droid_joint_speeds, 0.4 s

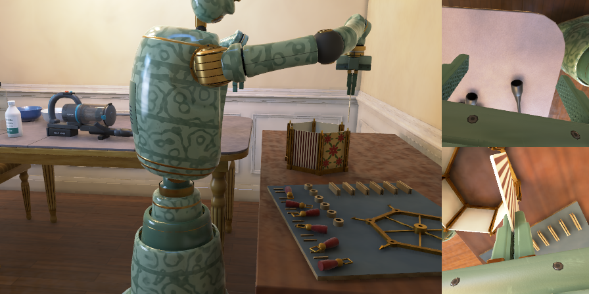R joints 111 21 -86 69 141 -126 34, 588 -134 279, 0 0 -100, 86 -51 0, 1. L joints 21 86 8 130 150 -136 63, 341 392 241, 1 0 -100, -50 -87 0, 110. Torso joints 274. Base. Camera -174 -1359 435, 23 94 -25, 97 -24 1

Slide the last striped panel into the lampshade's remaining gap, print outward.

[-0.07, -0.09, 0.09, -0.07, -0.05, -0.05, -0.34, 1.00, 0.00, 0.00, 0.00, 0.00, 0.00, 0.00, 0.00, 0.00, 0.000, 0.000, 0.000, 0.000]
